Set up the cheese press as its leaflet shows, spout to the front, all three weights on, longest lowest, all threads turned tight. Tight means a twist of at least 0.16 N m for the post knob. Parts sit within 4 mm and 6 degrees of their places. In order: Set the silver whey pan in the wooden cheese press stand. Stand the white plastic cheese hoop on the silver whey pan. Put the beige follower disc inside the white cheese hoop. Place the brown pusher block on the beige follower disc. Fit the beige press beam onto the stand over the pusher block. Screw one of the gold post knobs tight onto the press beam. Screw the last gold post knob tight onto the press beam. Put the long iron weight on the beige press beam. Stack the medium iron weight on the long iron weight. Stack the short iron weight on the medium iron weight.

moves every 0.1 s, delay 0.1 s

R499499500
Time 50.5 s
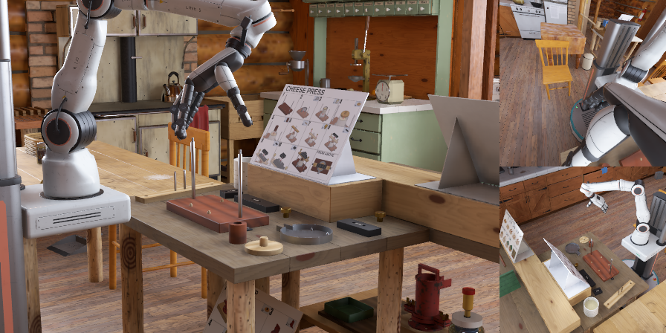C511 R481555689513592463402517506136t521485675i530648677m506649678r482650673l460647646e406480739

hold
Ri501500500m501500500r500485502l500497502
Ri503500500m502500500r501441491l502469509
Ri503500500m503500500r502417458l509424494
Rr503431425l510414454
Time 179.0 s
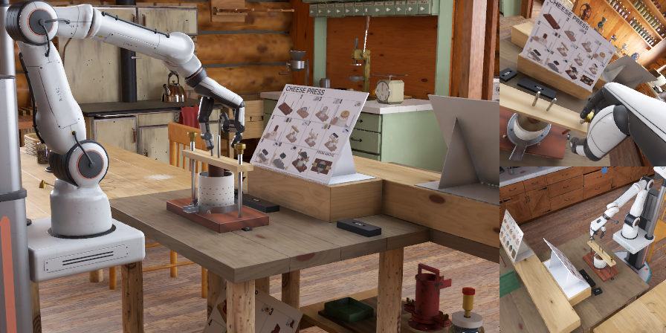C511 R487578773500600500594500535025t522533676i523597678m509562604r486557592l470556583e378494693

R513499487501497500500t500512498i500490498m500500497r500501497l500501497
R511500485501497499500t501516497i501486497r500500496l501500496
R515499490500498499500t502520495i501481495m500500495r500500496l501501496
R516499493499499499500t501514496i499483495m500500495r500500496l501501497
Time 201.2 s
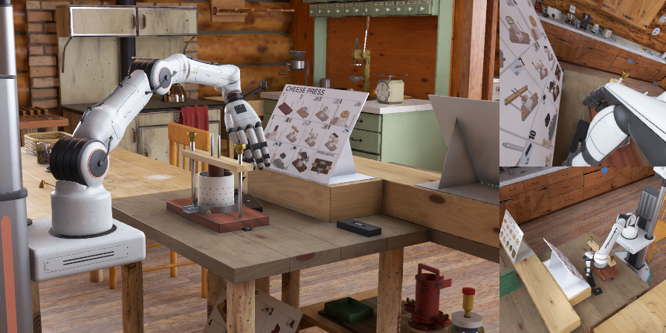C511 R507597834524597506521501402126t521494677i530639678m506644678r482645673l461638651e430529771

R490471496499477503500t500511500i500488500m500488500r500489500l499490504
R488473496498474503500t500511500i500488500m500488500r500489500l499490502
R488479496498474503500t500513500i500489500m500488500r500489500l499488501
R490496497498474502500t500513500i500488500m500488500r500489500
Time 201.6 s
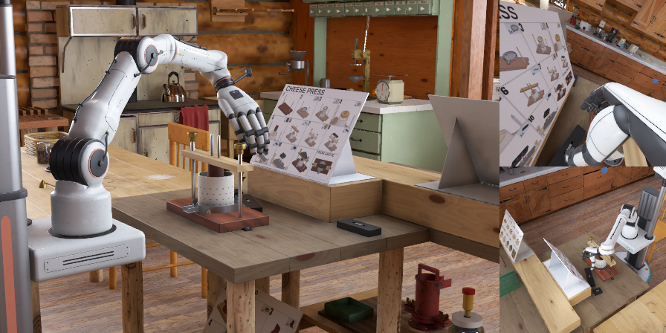C511 R502586834516598512560500420090t521512677i530622678m506626678r482628673l461617657e422513759

R493511497498474502500t500510500i500490500m500488500r500488500
R495519498498474502500t500502500i500495500m500489500r500488500l500501499
R498519498498475502500t500502500i500497500m500495500r500495500
R499520498498474502500t500499500i500499500m499500500r500496500
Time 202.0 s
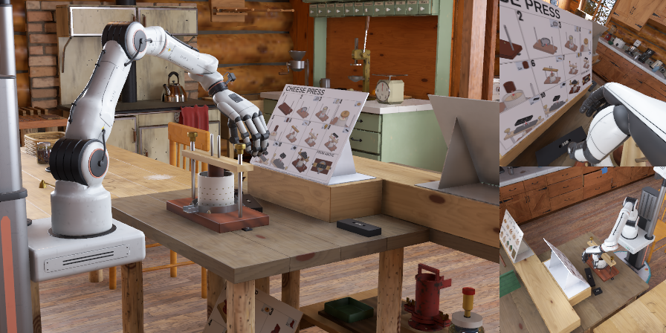C511 R500594834509599513584500445075t521518677i530614678m506615678r482616673l461617655e418505750

R500519498498474501500t500505500i500496500m499500500
R500520498497474501500t500501500i500499500m500498500
R501521498497474501500t500504500i500498500
R501523499498474500500t500499500i500502500
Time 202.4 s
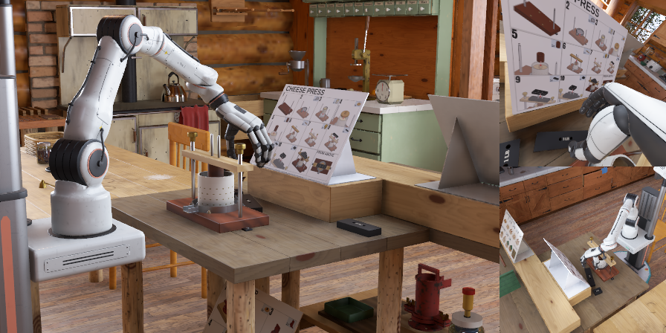C511 R500603833502600510598500482071t521521677i530612678m506614678r482614673l461617655e417502744

R500525499498475500500
R500526498498479499500
R501524499499484499500
R501520499500489500500
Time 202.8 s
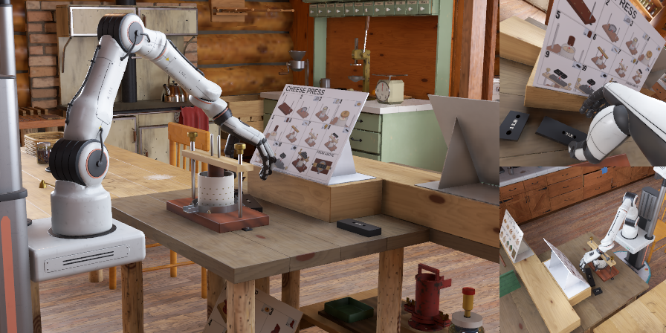C511 R500616834499600506598500517072t521520677i530613678m506614678r482614673l461617655e419502742

R501515499500494500500
R500508498
R500503498
hold
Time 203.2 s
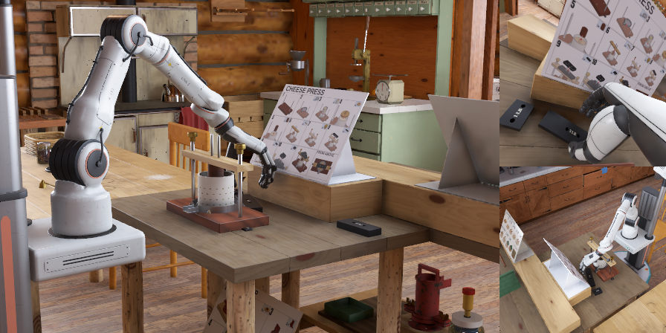C511 R500619833499600506598500521072t521520677i530613678m506614678r482614673l461617655e420502743

R500499499500500500500
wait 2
R500506499
R500514499
R500520499501499500500
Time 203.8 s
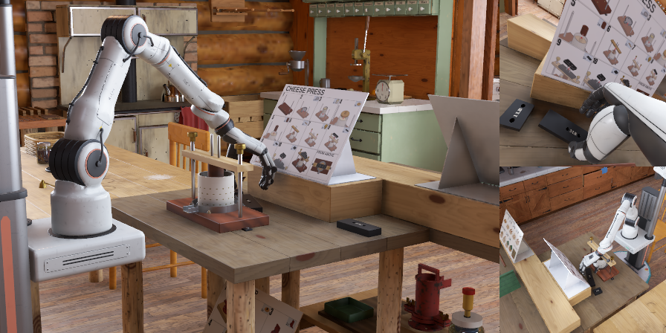C511 R500623834499600505598500521072t521520677i530613678m506614678r482614673l461617655e421503744

R500521499
R500520498
R500517499t500503500i500497500m500497500r500497500l500498500
R500513499i500498500m500499500r500495500l500495500
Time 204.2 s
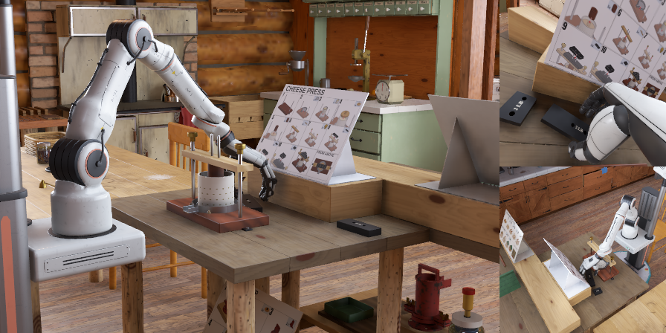C511 R500632834499600506598500522070t521521677i530612678m506612678r482613673l461616655e423506748

R500508499t501511499i500495500m500497500r500494500l500494500
R500504498t500504500i500496500m500496500l500498500
R500502498t500503500i500495500m500495500r500496500l500496500
R500500499t499498500i500499500m500499500l500497500
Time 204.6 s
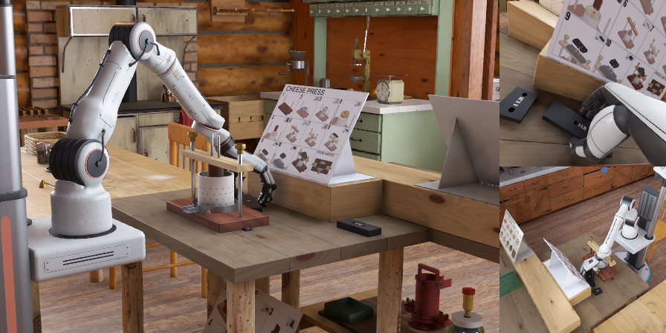C511 R500634833499600506598500522060t522527677i530607678m506608678r482608673l461611655e424507749

Rt500509498i500495499m500498499
Rt501518497i500491499m500496499r500496500l500496500
Rt502526495i500487498m500493499
Rt502527494i500487498m500493499
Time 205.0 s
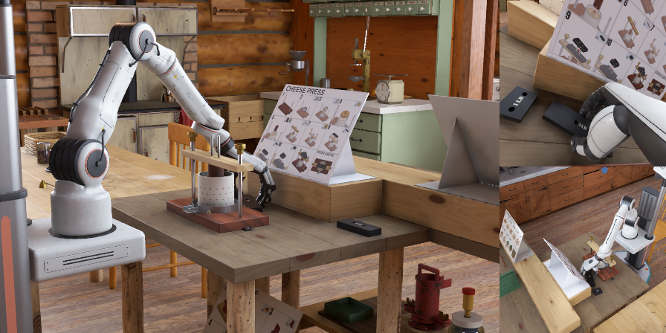C511 R500634833499600506598500522045t522536675i530602678m506603677r483603673l461606655e424507749

Rt502528493i500485497m500492499r500499500l500499500
Rt502528492i499483496r500495500l500496500
Rm500493498r500495499l500495500
Rt502528492m500493498r500495499
Rr500495499
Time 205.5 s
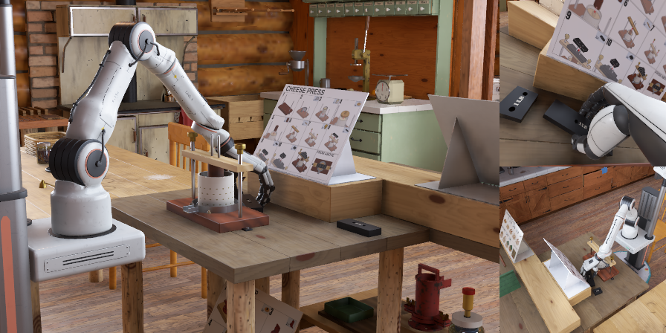C511 R500634834499600506598500522044t521536676i529601677m506602677r482601673l461601655e424507749

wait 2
R501496499
R501492499
R501486499
R500477499
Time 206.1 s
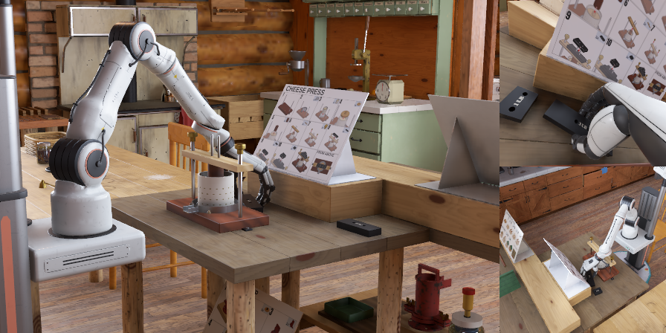C511 R500633833499600506598500522044t522536676i529601678m506602677r482601673l461601655e424506748

R500465500
R499453499500499499500
R499445498500497499500
R499439497500495500500
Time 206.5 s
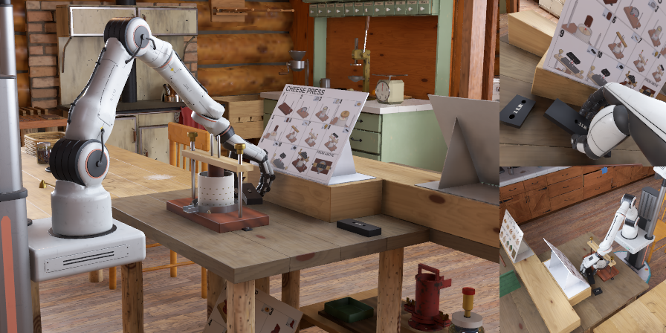C511 R500620833500600506597499523044t522536676i529601678m506601677r482601673l461601655e419501741

R498438496500493500500
R497437495500492500500
R494439492499492500500
R492439489500491500500
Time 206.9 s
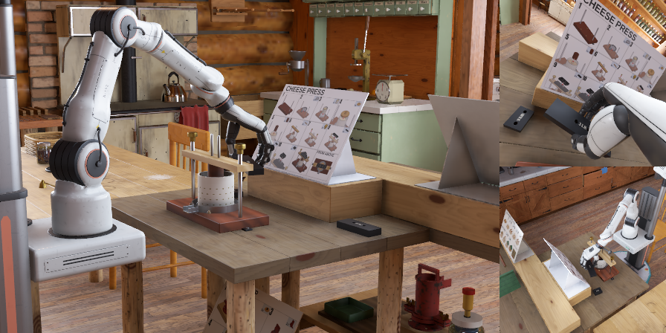C511 R498593831499600506594499533044t522536676i529601678m506601677r482601673l461601655e413496731

R488440484500491500500
R484445477500491500500
R478453470500491501500
R474460464500492501500
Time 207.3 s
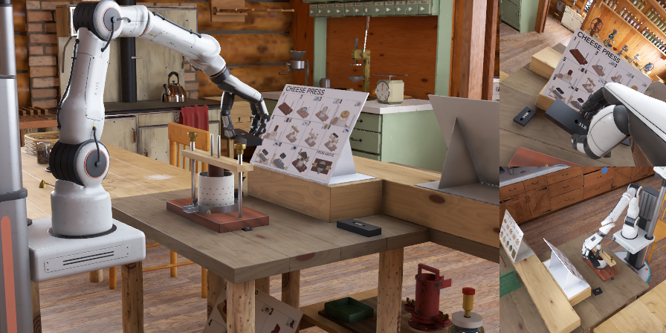C511 R491572822499600506589499546044t522536676i529601678m506601677r482601673l461601655e403492716

R470469460499493500500
R469478458499494500500
R472490463499496501500
R478498469499497501500t500529491i500483496r501495499
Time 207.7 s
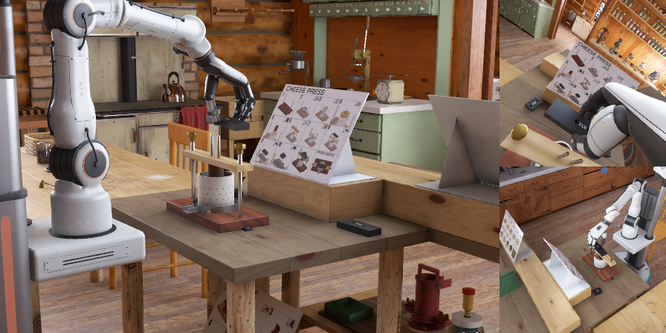C511 R479564805499600506585498553044t522536676i529601677m506601677r482601673l461601655e389492699

R486504481
R494506490
R498503497
hold
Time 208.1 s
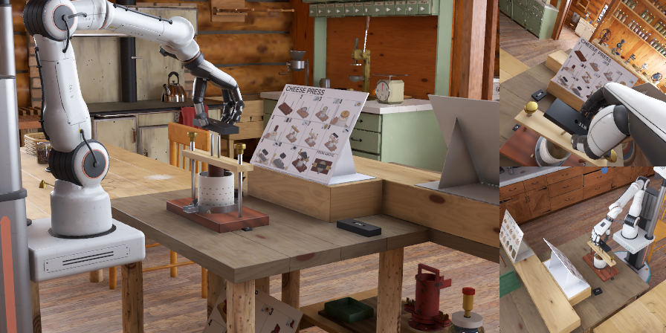C511 R475567800498600505584499555044t522536676i529601678m506601677r483601673l461601655e386492695

hold
hold
hold
R500495499499498499500
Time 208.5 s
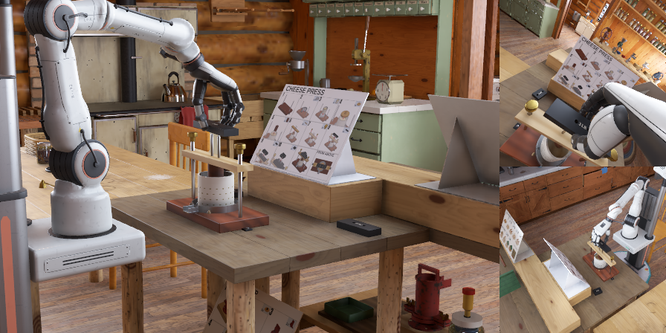C511 R475568800498600504584499555044t522536676i529601678m506601677r483601673l461601655e386492695

R500495499498497498500
R499497499498498498500
R499499498498498499500
R499501498
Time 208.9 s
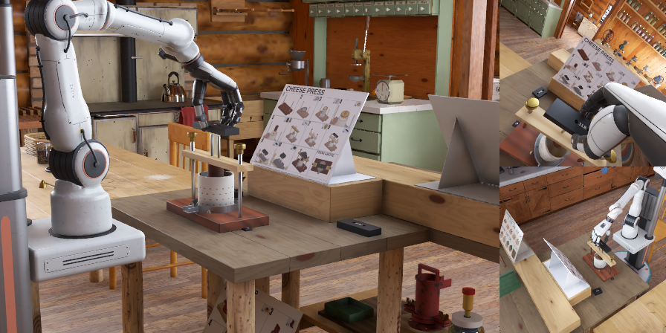C511 R475568800500600502582499558044t522536676i529601678m506601677r483601673l461601655e386492695

R500501499
R500501499
R500501499
R499501499
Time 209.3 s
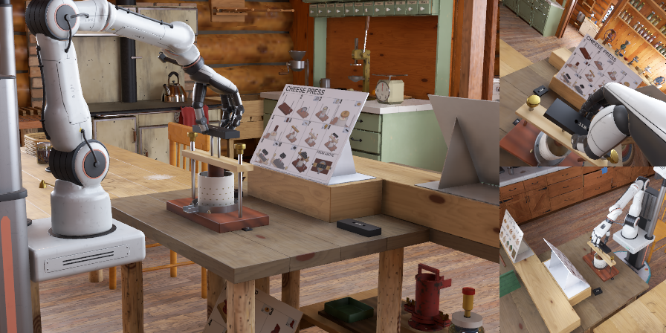C511 R475571800499600501582500558044t522536676i529601678m506601677r483601673l461601655e387492696

R499500499
R500500499
R500501499
R500501498
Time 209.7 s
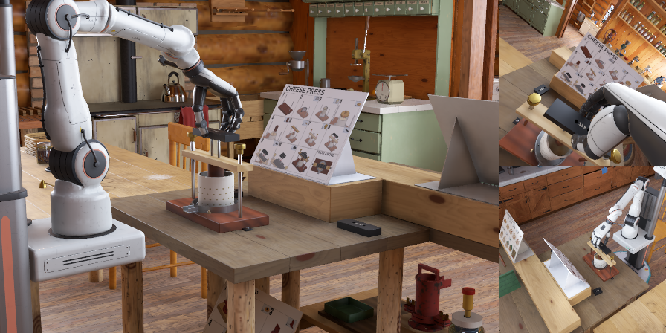C511 R475573800500600501581500558044t522536676i529601678m506601677r483601673l461601655e387492696

R500501498
R500501499
R499501499
R499501499
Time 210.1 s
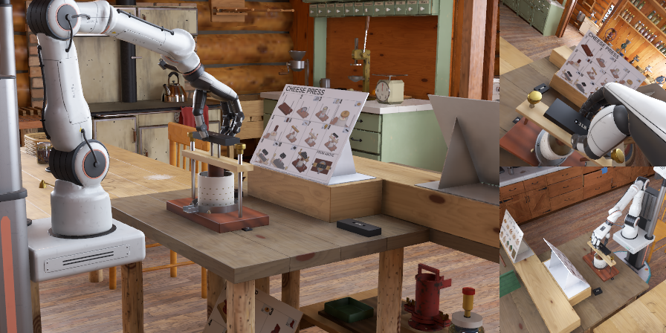C511 R475576800499600501582500558044t522536676i529601678m506601677r483601673l461601655e387492696

R500500499
R500501499
R500501499
R500501498
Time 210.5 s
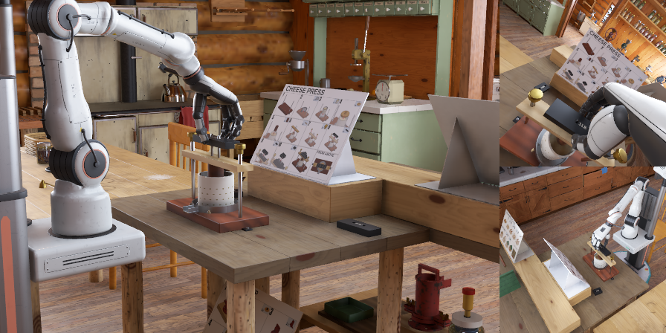C511 R475578800499600501582500558044t522536676i529601678m506601677r483601673l461601655e388492697

R500500498
R499500499
R499501499
R500501499
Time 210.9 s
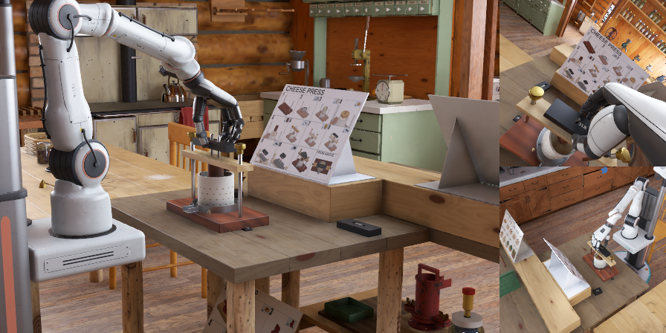C511 R475581800500600501581500558044t522536676i529601678m506601677r483601673l461601655e388492697

R500501499
R500500499
R500501499
R500501499
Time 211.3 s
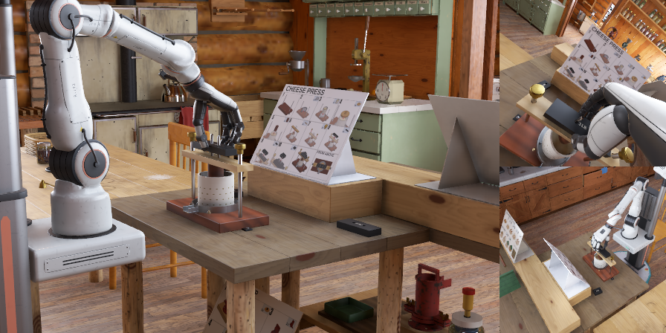C511 R475583800500600501582500558044t522536676i529601678m506601677r483601673l461601655e388492698

R499501499
R499500499
R500501499
R500501499
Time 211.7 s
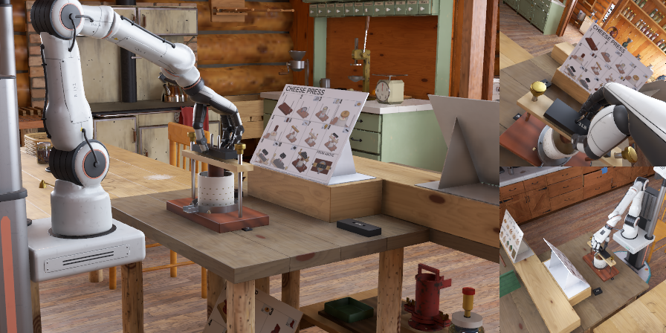C511 R475586800500600501581500558044t522536676i529601678m506601677r483601673l461601655e389492698

R500501498
R500501498t499529491
R500500499
R499500499
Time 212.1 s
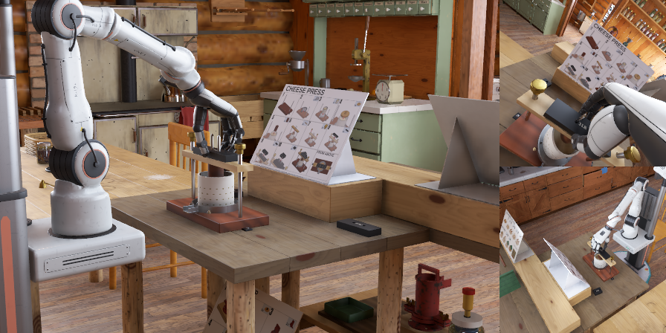C511 R475587800500600502582499558044t522536676i529601677m506601677r483601673l461601655e389492699

hold
R500495499500500500500
hold
R500496499
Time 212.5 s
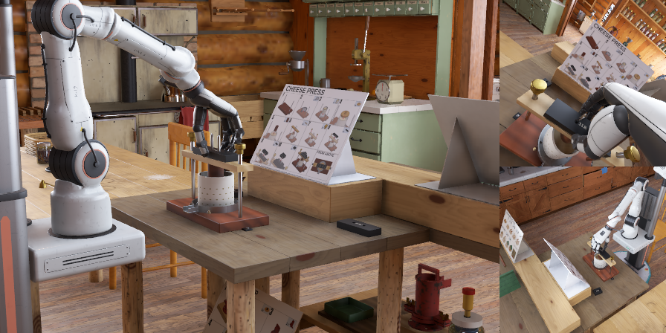C511 R475587800500600501582499558044t522536676i529601678m506601677r483601673l461601655e389492699

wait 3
Rt499528492i500484497r500496499
R500501499t499513497i500492499m500497499r500498499
Rt500499500i500500499m500501500r501500500
Ri500501500r500501500l500501500
Rt500499500i500502500m500502500r500502500l500502500
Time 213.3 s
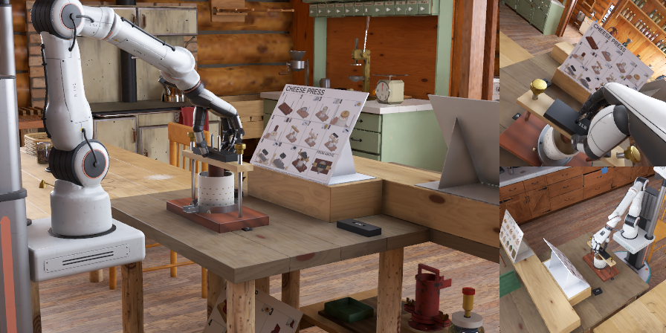C511 R475587800500600502582499558048t522534676i529602677m506603677r483601673l461601655e389492699

Rt500499500i500502500m500502500r500503500l500503500
R499499499t500497500i500503500m500503500r500504500l500504500
R500498499t500491500i500506500m500505500r500507500l500510500
R500496499t500492500i500505500m500503500r500505500l500508500
Ri500502500
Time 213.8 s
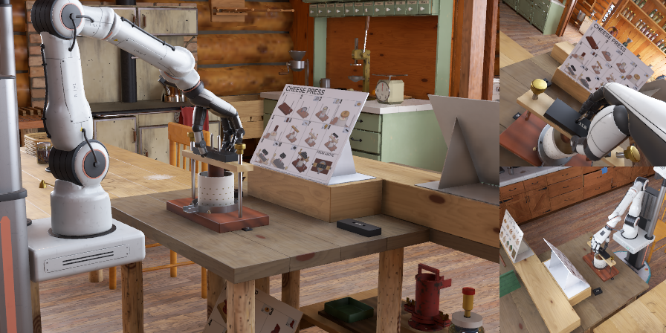C511 R475587800500600501582499558061t522526676i529609678m505608677r483609673l461611655e389492698

hold
hold
R500495499
R500490499
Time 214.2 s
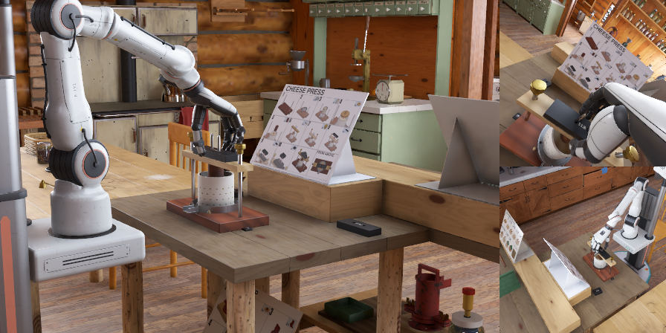C511 R475585800500600502582499558062t522525676i529608678m505608677r483609673l461611655e389492698

R500484499
R500483499
R500488500
hold
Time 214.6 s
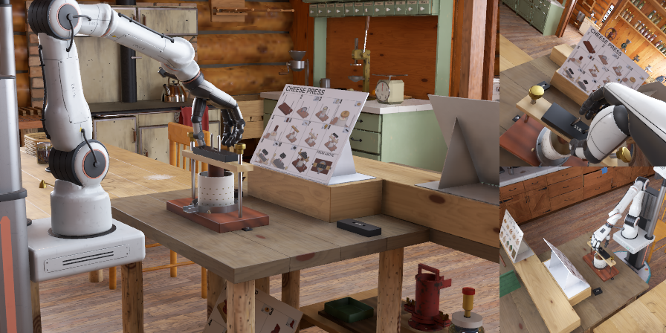C511 R475580800500600502582499558062t522525676i529608678m505608677r483609673l461611655e388492697

hold
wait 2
Rt500496502i500506502m500494498r500498499
Rt499484503i497519503m501473482r500480491l501492499
Rt500475502i494526501m502461459r502454465l505467488
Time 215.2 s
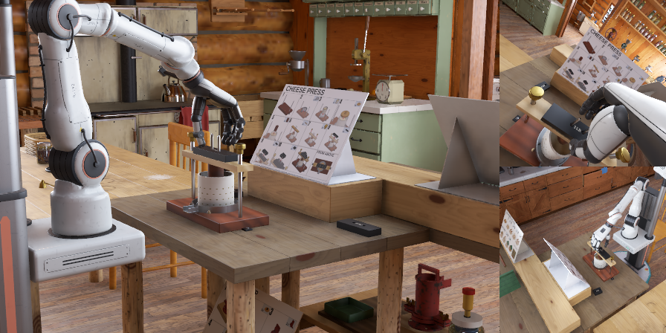C511 R475580800500600501582499558067t521518678i529617680m506597672r483603670l461609655e388492697

Rt500467497i493531496m503464441r503452438l510446460
Rt500475496m502483451r504473436l508457438
Rt500486497m501495477r502493464l504481447
Rm500499491r500500489l501498476
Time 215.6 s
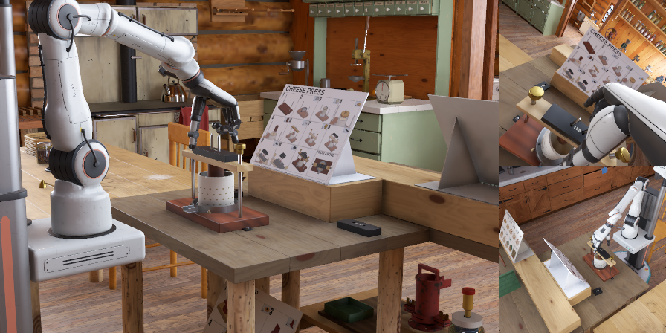C511 R475580800500600501582499558097t521486676i522647676m508562611r486556603l470554602e388492697

Rm500500496r500500497
Rm500500496r500500497l501500497
Rr500500497l500500497
Rr500500498
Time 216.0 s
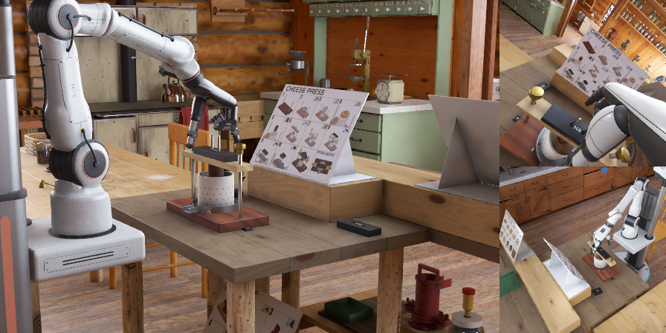C511 R475580800500600501582499558099t521485675i522648676m509562606r486556596l470554587e388492697

Rr500501498l500501498
R501497499
R502487498
R506476496501502500500
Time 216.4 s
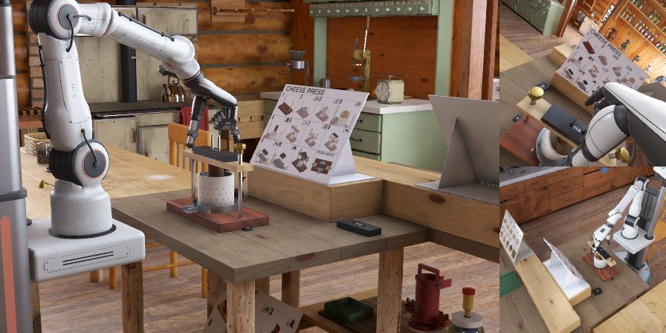C511 R475578800500600501582499558099t521485675i522648676m509562606r486557594l470555585e387492697

R521466491502506501500
R536466485503511502500
R548476480504514503500
R554488477505517503500
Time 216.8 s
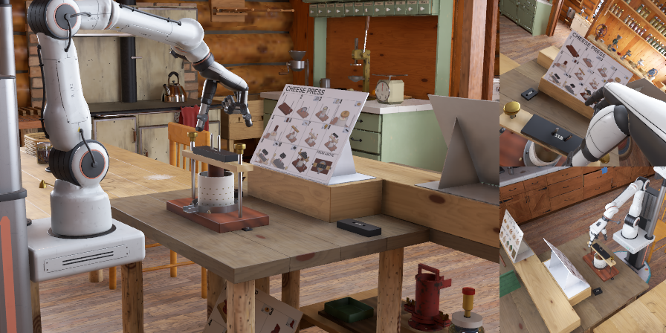C511 R489565795498600506589499546099t521484675i522648676m509562606r486557594l470555585e388492700

R557497476506519503500
R557502476507521501500
R557506475508523500500
R555509475508524500500
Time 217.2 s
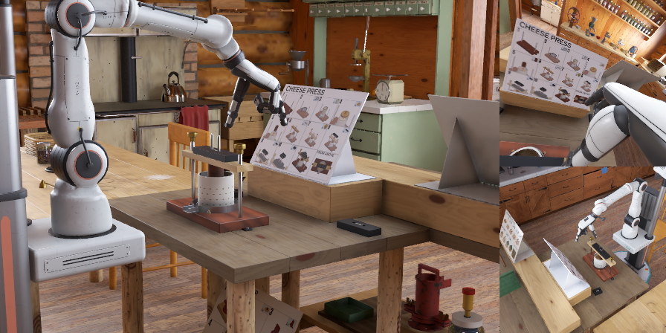C511 R513565786496598518599501517099t521484675i522648676m509562606r486557594l470555585e397491707

R554512475508524499500
R553514476508525498500
R553515476508526497500
R551517477508525496500
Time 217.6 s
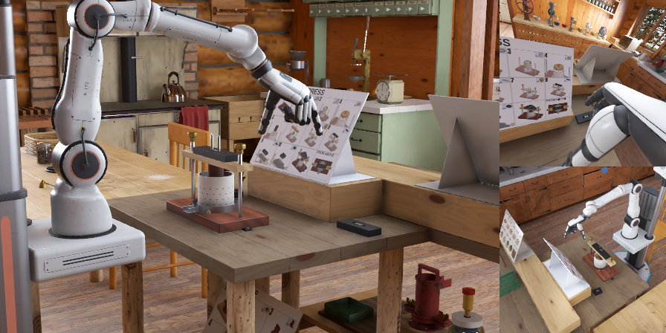C511 R540572775506595532597501477099t521484675i522648676m509562606r486557594l470555585e409492713

R550520478508525495500
R549524479507525495500
R546528481507524495500
R544533482506523494500
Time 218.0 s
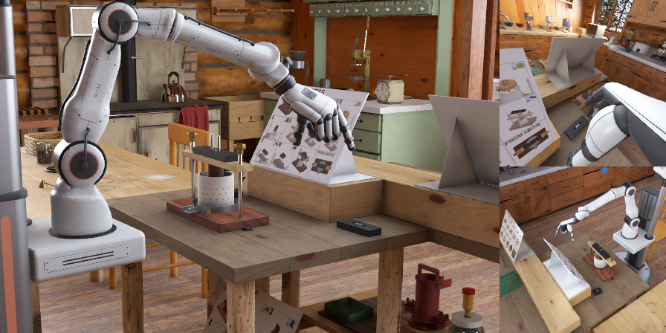C511 R559581768521591537585502448099t521484675i522648676m509562606r486557594l470555585e423496718

R539540484505521494500
R533546487504520494500
R524552491504518494500
R515554495503515494500
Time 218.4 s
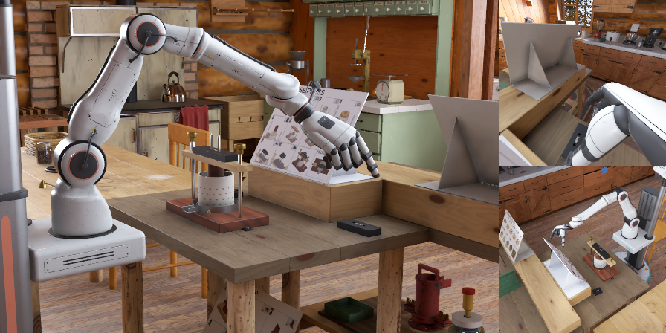C511 R575600762537586535567502426099t521484675i522648676m509562606r486557594l470555585e438504724

R508550497502510495500
R503540500501505497500
R499528501
R498519501500501499500
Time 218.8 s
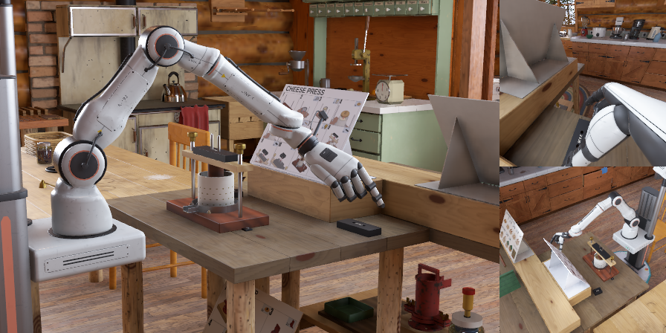C511 R578618761543584533559501420099t521484675i522648676m509562606r486557594l470555585e447510729

R499508500
hold
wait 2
R499499500
hold
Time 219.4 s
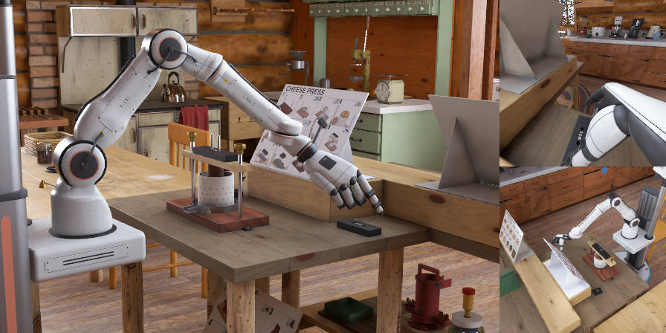C511 R578620761544583533559501419099t521484675i522648676m509562606r486557594l470555585e448511729

R499499500
hold
R499499500
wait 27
R499506499
R499513499
R499520499499500500500
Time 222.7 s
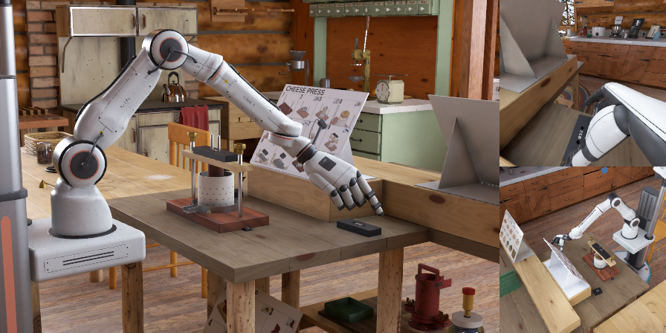C511 R578624761544584533559501419099t521484675i522648676m509562606r486557594l470555585e449512730

R499520499
R499519499
R499517499t500501500i500499500
R499512500
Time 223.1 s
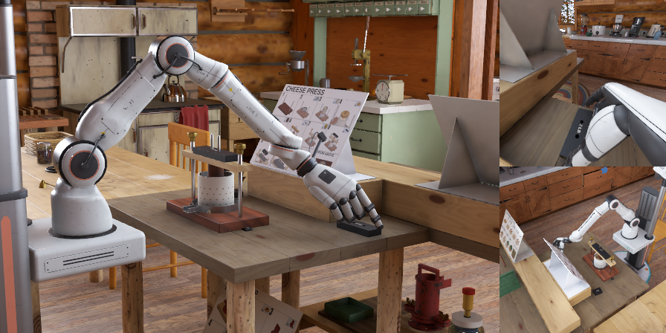C511 R578631761544584532559500419099t521485675i522648676m509562606r486557594l470555585e452516731

R499508500t500502500i500497501
R499504500t500503501
hold
R499501500
